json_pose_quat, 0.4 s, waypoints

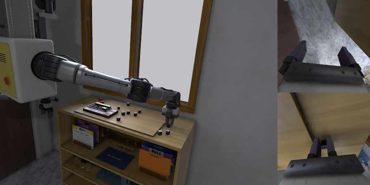R 571 -565 825, 0 0 -100, 14 -99 0, 19. L 278 352 694, 0 0 -100, 0 -100 0, 94. Base. Camera -394 -975 1326, 79 54 -29, 58 -81 6
{"right": {"position": [0.571, -0.565, 0.825], "rotation": [0.000, -0.998, -0.071, 0.000], "gripper": 0.019}, "left": {"position": [0.278, 0.352, 0.694], "rotation": [0.000, -1.000, 0.000, 0.000], "gripper": 0.094}, "base": [0.000, 0.000, 0.000]}

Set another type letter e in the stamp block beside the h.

{"right": {"position": [0.564, -0.546, 0.847], "rotation": [0.000, -0.995, -0.103, 0.000], "gripper": 0.000}, "left": {"position": [0.278, 0.353, 0.694]}}
